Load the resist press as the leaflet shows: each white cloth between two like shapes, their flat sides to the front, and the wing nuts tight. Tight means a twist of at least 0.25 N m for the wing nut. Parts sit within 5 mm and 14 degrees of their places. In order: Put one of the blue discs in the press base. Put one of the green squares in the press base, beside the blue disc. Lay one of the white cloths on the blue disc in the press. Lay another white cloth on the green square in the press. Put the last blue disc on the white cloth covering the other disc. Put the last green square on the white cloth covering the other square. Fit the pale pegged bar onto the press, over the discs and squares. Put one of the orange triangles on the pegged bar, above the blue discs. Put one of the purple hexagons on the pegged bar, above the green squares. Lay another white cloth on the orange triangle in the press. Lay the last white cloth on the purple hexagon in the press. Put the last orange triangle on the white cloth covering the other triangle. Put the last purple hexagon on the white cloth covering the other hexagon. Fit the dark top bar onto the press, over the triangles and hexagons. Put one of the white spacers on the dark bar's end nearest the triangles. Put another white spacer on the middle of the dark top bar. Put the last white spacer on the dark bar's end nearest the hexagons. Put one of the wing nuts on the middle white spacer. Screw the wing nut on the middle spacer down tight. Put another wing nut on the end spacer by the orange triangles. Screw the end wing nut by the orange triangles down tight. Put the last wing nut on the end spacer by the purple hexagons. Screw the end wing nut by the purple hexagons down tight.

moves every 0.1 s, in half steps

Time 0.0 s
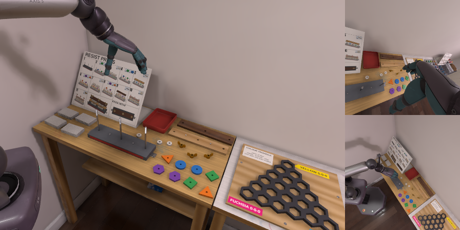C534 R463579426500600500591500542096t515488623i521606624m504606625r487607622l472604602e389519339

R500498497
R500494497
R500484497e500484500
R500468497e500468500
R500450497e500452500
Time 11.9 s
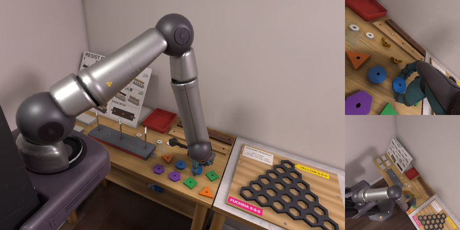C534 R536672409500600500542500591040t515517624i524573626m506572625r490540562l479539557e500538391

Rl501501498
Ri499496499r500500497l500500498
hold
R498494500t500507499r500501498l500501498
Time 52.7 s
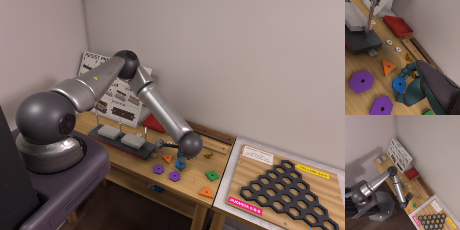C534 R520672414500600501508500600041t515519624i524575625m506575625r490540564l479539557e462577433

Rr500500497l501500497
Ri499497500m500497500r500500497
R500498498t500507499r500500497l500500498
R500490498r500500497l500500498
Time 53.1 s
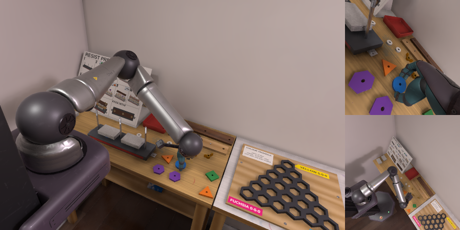C534 R520672414500600501508500600040t515519624i523575625m506574625r490540561l479539555e462577433

R500478498t500508499i500496499l500501498
R500462498
R500452498m500497499r500501499l500501499
R500460498
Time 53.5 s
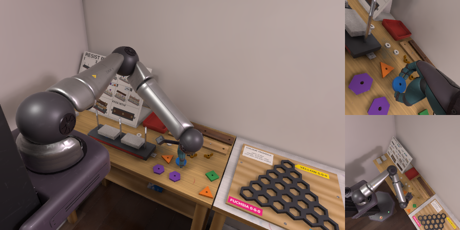C534 R520666414500600501508499600040t515519624i524575625m506574625r490540559l479540553e462573433

hold
Rr499501499l500501499
hold
hold
R500468498
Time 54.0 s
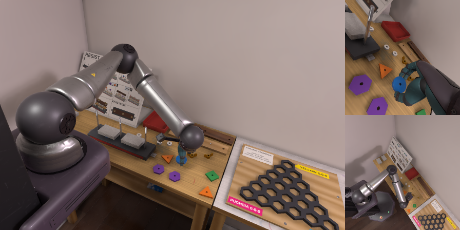C534 R520665414500600501508499600040t515519624i524575625m506574625r490541558l478541552e461571433

R500436498e480464504
R498396500e472438501
R494374501e460426502
R479364508500502500500e439416502
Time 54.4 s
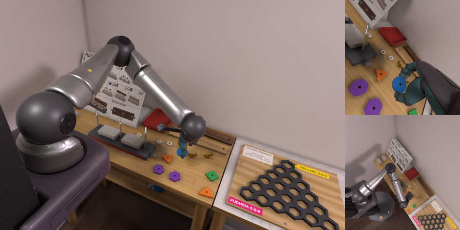C534 R520652415500600501508499600040t515519624i524575625m506574625r490541558l478542552e458564433

R456370517
R424396529500506500500
R398426542500508500500e359436497
R377458550500514500500e333454492
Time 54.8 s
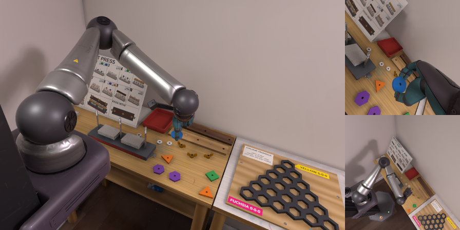C534 R510634419501600501511499599040t515519624i524575625m506574625r490541558l478542552e442550433

R368480556500516500500e319466480
R364492557500520500500e310472464
R364498557500520502500e307476448
R364500557500520502500e307476427
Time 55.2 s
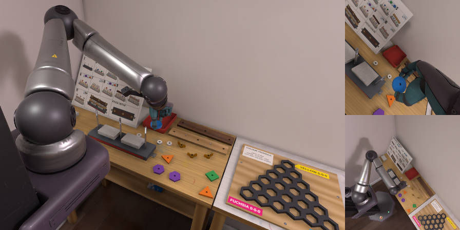C534 R489631428501600501520499598040t515519624i524575625m506574625r490541558l478542552e412545429

R364500557500522502500e313480406
R365500559500522500500
R364500557500522500500
R364500557500520500500t502507499r500501500
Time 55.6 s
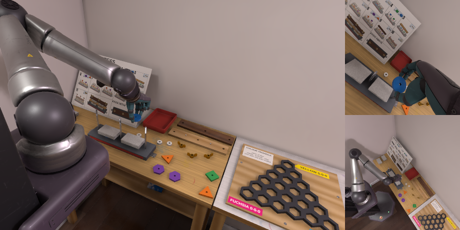C534 R468632438500600500532500595040t515519624i524575625m506574625r490541558l478542552e384542413

R364506557500518500500
R372524555500514500500
R383550549500512500500
R410584538
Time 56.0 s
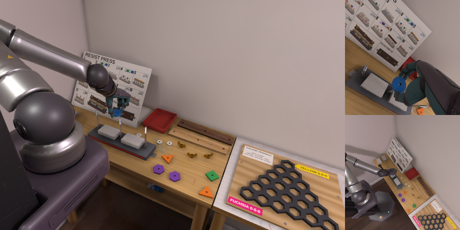C534 R447635447500600500540500592040t516519624i524575625m506574625r490542558l478542552e368540394

R438612526
R466620513
R487612505
R498584498502500500500
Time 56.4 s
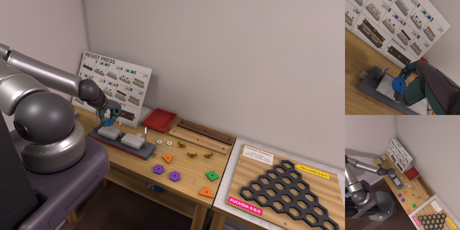C534 R439652451500600500542500591040t516519624i524575625m506574625r490542558l478542552e361556394

R501558496t499507499m500497499
R501530496
hold
hold
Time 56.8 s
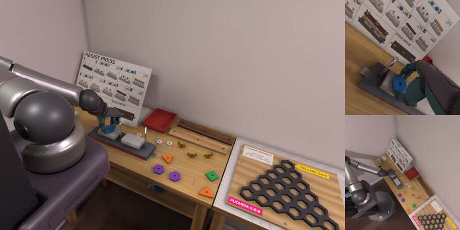C534 R439660450500600500542499591040t515519624i524575625m506574625r490542558l478542552e359565395

hold
R502500498
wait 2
Rt501505500i499498500
R502498500t500502500i500499500m500499500
Rt500499500i500501500m500501500
R502494500t500497500i500503500m500503500
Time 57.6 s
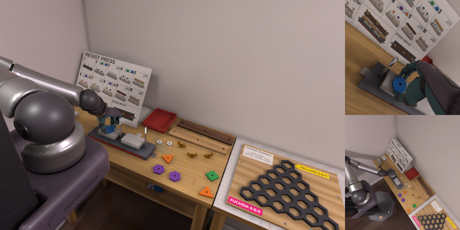C534 R439660451500600500542499591042t515518624i524576625m506575625r490542558l478542552e359565395

R502476498t500495500i500505500m500505500
R502452498t500492500i500507500m500508500r500498503l500500502
R503416495t500494500i500505500m500506500r500498504l500500503
R513390493t500497500r500497504l500499504
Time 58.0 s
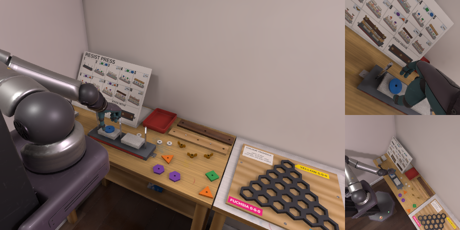C534 R439652451500600501542499591057t515511624i524583625m506583625r490540561l478541554e360559394

R541384480500502500500r500499503
R573400467500504500500l501498504
R605440453500510500500r500500502
R624480445500512500500r500500502l501499503
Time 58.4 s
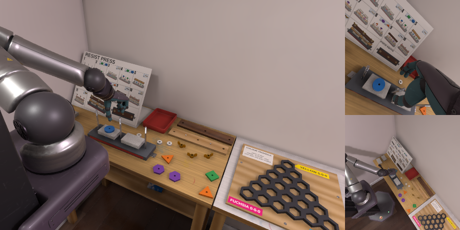C534 R448638447501600501543499590058t515510624i524583625m506583625r490539564l479539558e366543395

R633512442500516500500
R637526439500518500500r500501501
R637532439500522500500r500501501
R638534436500524500500
